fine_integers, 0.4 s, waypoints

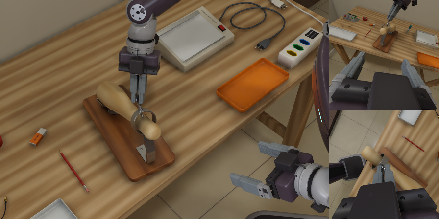R 578 -8 245, 3 40 -92, 100 -5 1, 8. L 303 198 291, 73 -51 -44, -56 -83 3, 94. Camera 416 762 1083, 8 -66 -75, -99 -11 -1
57772,-806,24526,-20489,-19615,-4409,801,30285,19803,29058,23155,-6949,14282,9400

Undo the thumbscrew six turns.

57870,-883,24541,-13828,-25868,-5574,3301,30293,19811,29055,23156,-6956,14294,9400
